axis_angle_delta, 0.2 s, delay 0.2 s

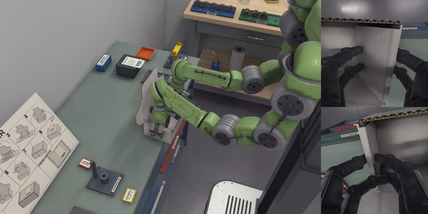R 522 -111 920, 19 -15 -97, 19 98 -11, 3, tips 18 -14 146, 18 6 144, -18 17 148, -18 17 129. L 520 53 898, -1 -6 -100, 5 100 -6, 47, tips 19 35 146, 18 -28 145, -18 -28 146, -18 35 146. Base. Camera 252 901 1921, 22 -68 -70, -95 -33 2

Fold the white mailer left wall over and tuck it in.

right position: -0.3 -0.2 -1.5; rotation: -0.04 0.99 -0.12 1.3; gripper: 0.0; thumb: 0.1 2.0 -1.0; index: 0.0 -2.4 -1.5; middle: 0.0 -3.7 -2.0; ring: 0.0 0.3 0.4
left position: 0.1 0.3 -0.7; rotation: 0.99 -0.13 0.00 3.2; gripper: 2.8; thumb: 0.0 -1.2 -0.2; index: 0.0 1.0 -0.1; middle: 0.0 1.1 -0.2; ring: 0.0 -1.7 -0.3
base: 0.0 0.0 0.0
